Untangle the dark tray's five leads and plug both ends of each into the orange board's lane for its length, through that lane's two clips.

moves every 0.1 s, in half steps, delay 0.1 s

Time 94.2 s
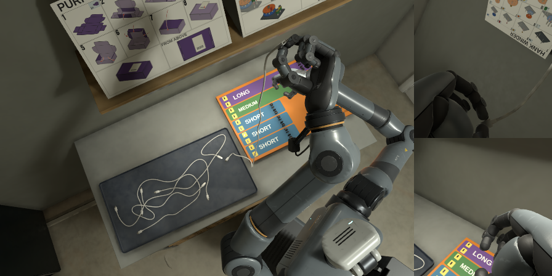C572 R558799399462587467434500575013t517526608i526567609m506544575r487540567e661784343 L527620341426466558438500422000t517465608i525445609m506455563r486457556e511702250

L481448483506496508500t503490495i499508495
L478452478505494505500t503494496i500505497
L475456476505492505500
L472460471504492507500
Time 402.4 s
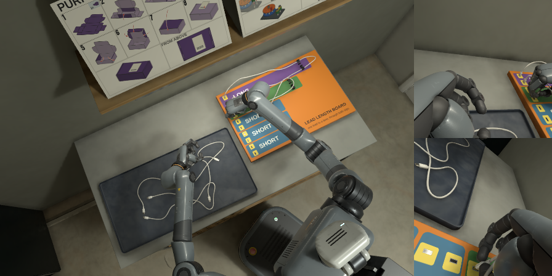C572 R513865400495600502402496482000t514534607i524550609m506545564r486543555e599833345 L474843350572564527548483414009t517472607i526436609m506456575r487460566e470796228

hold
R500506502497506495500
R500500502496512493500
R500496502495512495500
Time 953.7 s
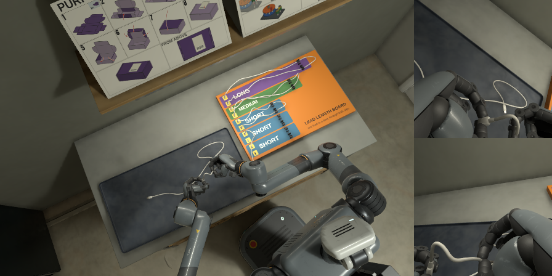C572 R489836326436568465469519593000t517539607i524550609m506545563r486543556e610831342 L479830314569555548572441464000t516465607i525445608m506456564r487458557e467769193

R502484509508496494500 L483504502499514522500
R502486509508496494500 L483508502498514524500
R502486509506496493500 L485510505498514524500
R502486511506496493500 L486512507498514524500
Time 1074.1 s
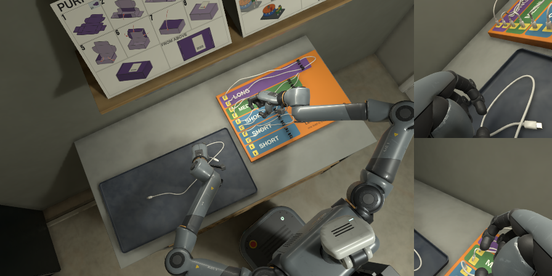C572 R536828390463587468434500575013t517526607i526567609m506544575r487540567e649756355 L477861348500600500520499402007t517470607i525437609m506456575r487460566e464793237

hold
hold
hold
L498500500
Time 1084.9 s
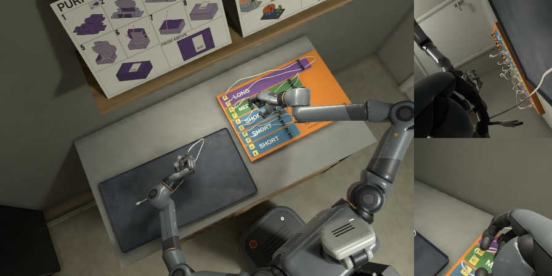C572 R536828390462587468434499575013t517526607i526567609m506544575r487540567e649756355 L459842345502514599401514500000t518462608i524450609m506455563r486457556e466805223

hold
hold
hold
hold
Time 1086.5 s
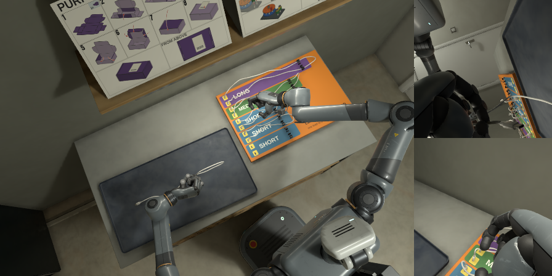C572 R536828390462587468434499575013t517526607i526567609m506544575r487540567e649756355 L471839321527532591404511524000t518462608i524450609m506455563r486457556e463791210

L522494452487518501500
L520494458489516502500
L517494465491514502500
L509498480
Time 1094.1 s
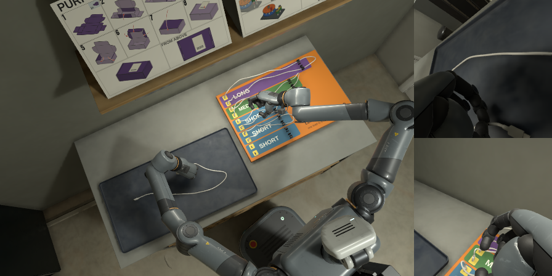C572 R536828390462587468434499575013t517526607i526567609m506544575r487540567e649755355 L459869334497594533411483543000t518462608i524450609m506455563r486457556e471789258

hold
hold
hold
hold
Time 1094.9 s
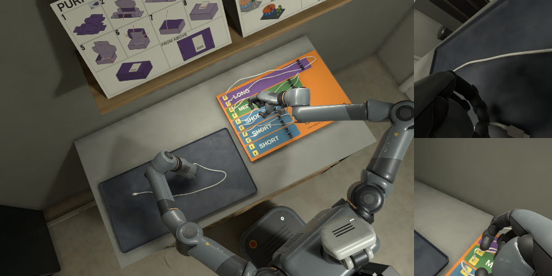C572 R536828390462587468434499575013t517526607i526567609m506544575r487540567e649755355 L459869334497594533411483543000t518462608i524450609m506455563r486457556e471789258

hold
hold
hold
hold
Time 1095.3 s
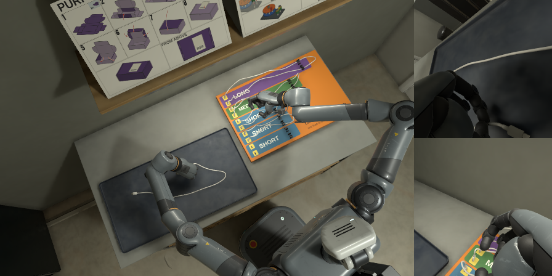C572 R536828390462587468434499575013t517526607i526567609m506544575r487540567e649755355 L459869334497594533411483543000t518462608i524450609m506455563r486457556e471789258

hold
hold
hold
hold
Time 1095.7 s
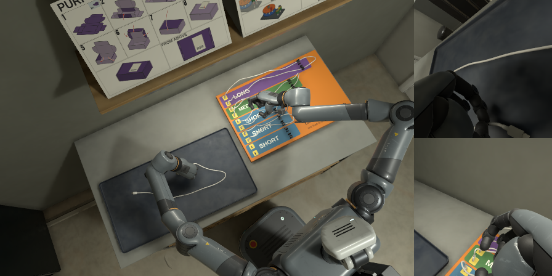C572 R536828390462587468434499575013t517526607i526567609m506544575r487540567e649755355 L459869334497594533411483543000t518462608i524450609m506455563r486457556e471789258

hold
hold
hold
L500506500
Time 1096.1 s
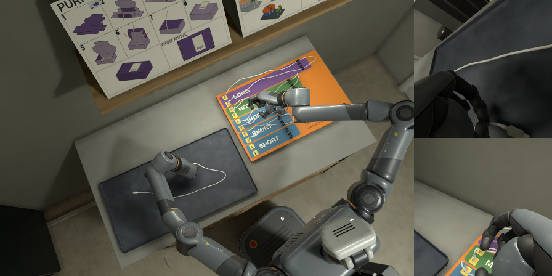C572 R536828390462587468434499575013t517526607i526567609m506544575r487540567e649755355 L459869334497594533411483543000t518462608i524450609m506455563r486457556e471789258

L500512500
Lt501495497i500504496m500501502r500501502
Lt500503499i501494499m500500506r500501505
Lt500508500i501487500m500502509r500502509
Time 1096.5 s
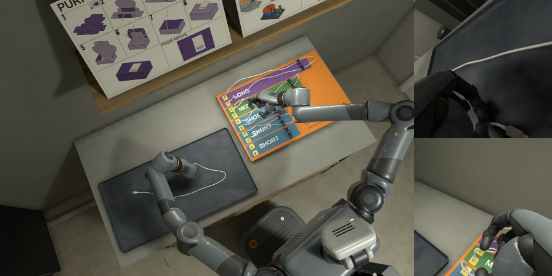C572 R536828390462587468434499575013t517526607i526567609m506544575r487540567e649755355 L459870334497594533411483543000t518462608i524450609m506455564r486457557e472790258

Lt499510500i501487500m500501508r500502508
Lt500507501m500500506r500501505
Lr500500502
Lr500500501
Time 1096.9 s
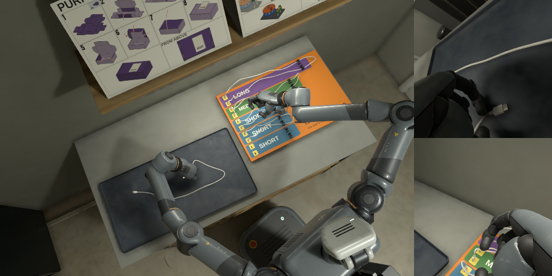C572 R536828390462587468434499575013t517526607i526567609m506544575r487540567e649755355 L459870334497594533411483543006t517470607i525438608m506457573r487460566e472790258

Li500499501
hold
Li500499501
hold
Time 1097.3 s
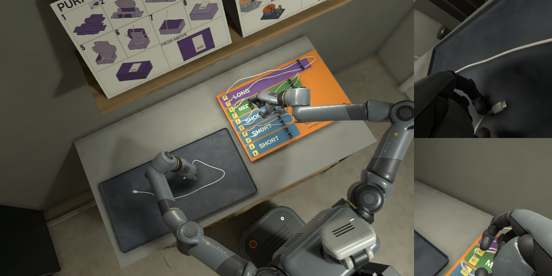C572 R536828390462587468434499575013t517526607i526567609m506544575r487540567e649755355 L459870334497594533411483543008t518471608i525437609m506456575r487460567e472790258

hold
L503490497
L505476495502498500500
L506466493506492499500
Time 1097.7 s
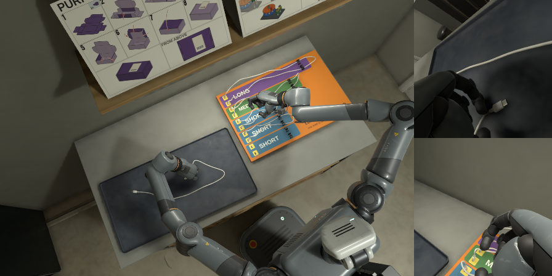C572 R536828390462587468434500575013t517526607i526567609m506544575r487540567e649755355 L460869333497594533411482543008t518471608i525436609m506456575r487460567e471789258

L505462489511484496500i500501500
L504454484515478495500
L506450483518476494500
L506456485516478493500
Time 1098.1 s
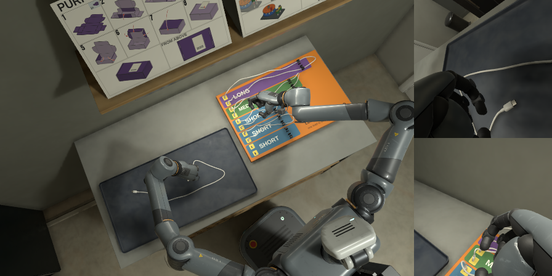C572 R536828390462587468434499575013t517526607i526567609m506544575r487540567e649755355 L461859331494591541406481529008t518471608i525437609m506456575r487460567e465783247

L503470488510484494500
L501484494505492497500
hold
hold
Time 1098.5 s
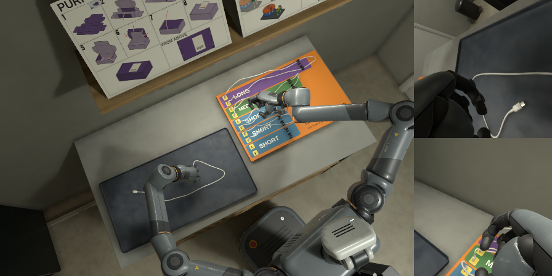C572 R536828390462587468434499575013t517526607i526567609m506544575r487540567e649755355 L461854329492588547403482518008t518471608i525437609m506456575r487460567e462779236

hold
hold
L502498499505486497500t500501500i500499500
L505496495512468493500
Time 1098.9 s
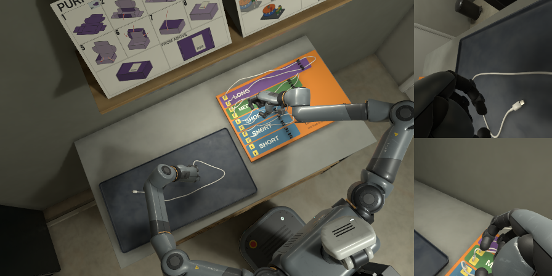C572 R536828390462587468434499575013t517526607i526567609m506544575r487540567e649755355 L461854329492588547403482517008t518471608i525437609m506456575r487460567e462779236

L504494491516454492500e490492436
L505492489517446490500
L509490490519444488500
L508490492519444488500
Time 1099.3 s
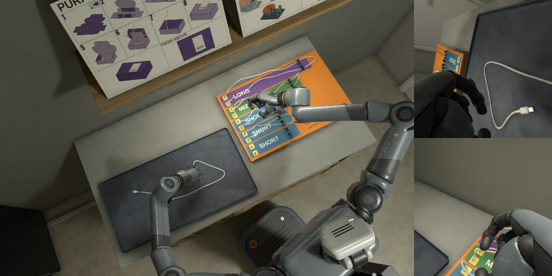C572 R536828390462587468434499575013t517526607i526567609m506544575r487540567e649756354 L462853328482584551402488485009t517472608i525436609m506456575r487460567e460778223

L507494489519442488500
L506494491519442488500
L504496491517442488500
L503498495515442487500
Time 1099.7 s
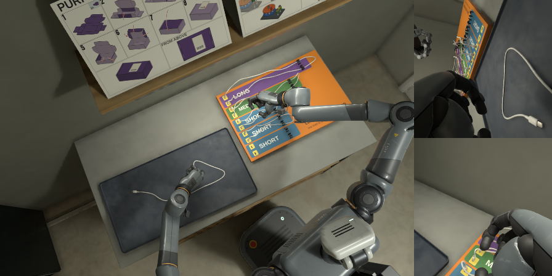C572 R536828390462587468434499575013t517526607i526567609m506544575r487540567e649756354 L463851326465579551421504439009t517472608i525436609m506456575r487460567e462778210

L503498497510442486500
L502498499506442483500
L500498500505442481500
L500500500503442480500
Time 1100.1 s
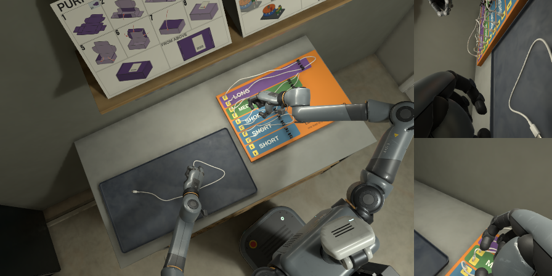C572 R536828390462587468434499575013t517526607i526567609m506544575r487540567e649756354 L463850325455581538456517412009t517472608i525436609m506456575r487460567e462774208

L499500498503442480500
L499502496503440480500
L499502498502442482500
L498500500502442482500
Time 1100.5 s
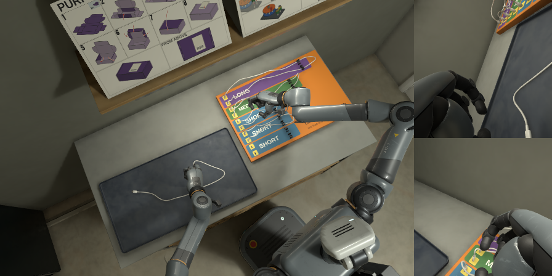C572 R536828390462587468434499575013t517526607i526567609m506544575r487540567e649756354 L463851323456587520501523403009t517472608i525436609m506456575r487460567e461772213

L496500499503442480500
L496502499503442480500
L496502499503442480500
L496502499503442480500e499508541
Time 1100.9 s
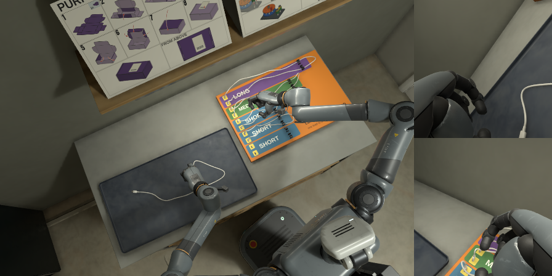C572 R536828390462587468434499575013t517526607i526567609m506544575r487540567e649756354 L462851322465594504546521414009t517472608i525436609m506456575r487460567e461775220

L494502499502440482500
L496502499502442482500
L497504497503442480500e501510537
L495506497503444480500
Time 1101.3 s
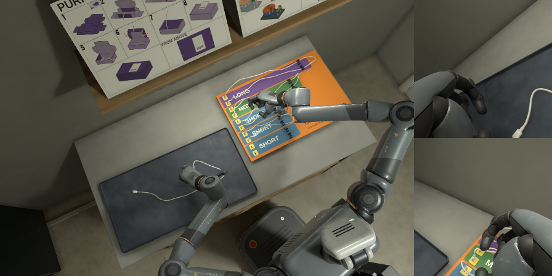C572 R536828390462587468434500575013t517526607i526567609m506544575r487540567e649756355 L462852321481598494581512443009t517472608i525436609m506456575r487460567e461777228

L495518497502452484500
L497532495501464488500
L497542495499480494500
L499542498500494498500
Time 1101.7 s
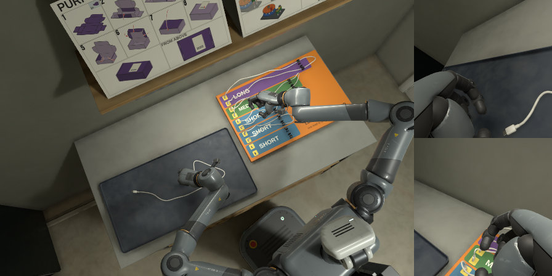C572 R536828390462587468434499575013t517526607i526567609m506544575r487540567e649756354 L462856320494599491596503471009t517472608i525436609m506456575r487460567e462781234

L500526498
L500508500
hold
hold
L500516502507496496500t500499500e500504498
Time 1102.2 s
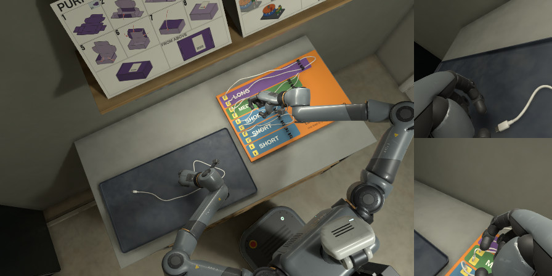C572 R536828390462587468434499575013t517526607i526567609m506544575r487540567e649756354 L462862320495600491596502474009t517472608i525436609m506456575r487460567e462784235

L497532505514492493500e501512496
L497536505512494495500
L499530504507496496500
L500526502
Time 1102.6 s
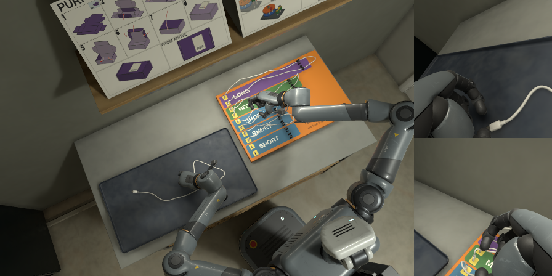C572 R536828390462587468434499575013t517526607i526567609m506544575r487540567e649756355 L461868321499600498597500478008t518471608i525436609m506456575r487460567e462786235

L501522502502500500500
L502514500
L500506498
hold
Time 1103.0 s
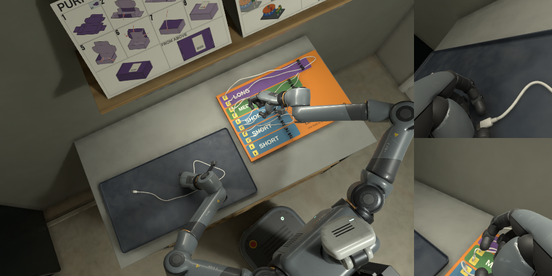C572 R536828390462587468434499575013t517526607i526567609m506544575r487540567e649756355 L461872322500600500598500478008t517471608i525436609m506456575r487460567e463789235

hold
Lt500497500i500505500
L500504498
L500502498t500497500
Lt500498500i500505500
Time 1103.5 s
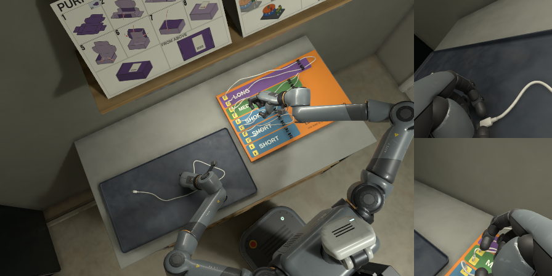C572 R536828390462587468434499575013t517526607i526567609m506544575r487540567e649756355 L461872322500600500598500478004t518469607i525440609m506456575r487460567e463789235

Lt500498500
Lt500498500i500504500
L498500500t500502500i500500501
Lt500498498i500503498m500500499r500500499
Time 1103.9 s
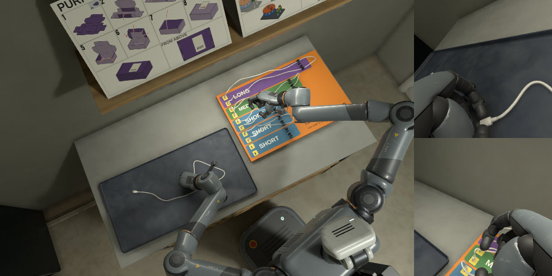C572 R536828390462587468434499575013t517526607i526567609m506544575r487540567e649756355 L461872322500600500598500478000t518467607i525444609m506456575r487460567e463789235

Lt501493497i500507496m500500497r500500497
Lt501489495i499509494
Lm500500497r500500497
L500502500t501489496i499510495m500500497r500500497
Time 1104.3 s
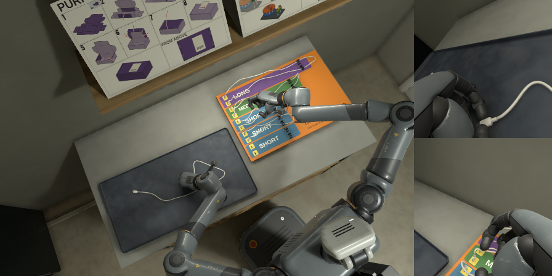C572 R536828390462587468434499575013t517526607i526567609m506544575r487540567e649756355 L461872322500600499598500478000t517466606i525445608m506456572r487460564e463789235

Lm500500497r500500497
Lt502489496m500500497r500500497
L500504498i499510494m500500497r500500497
hold
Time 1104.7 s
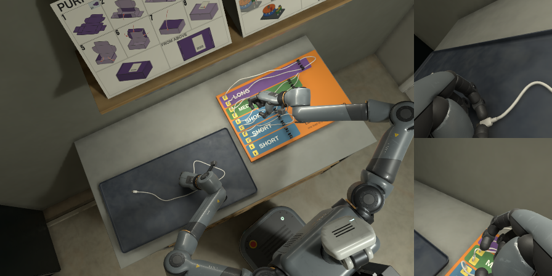C572 R536828390462587468434499575013t517526607i526567609m506544575r487540567e649756355 L461872322500600500598500478000t517466607i525445609m506456568r487460560e463789235

Lm500500497r500499498
hold
hold
R478496489505492505500 L500480500m500499498r500499499
R455492475509482512500 L500454500
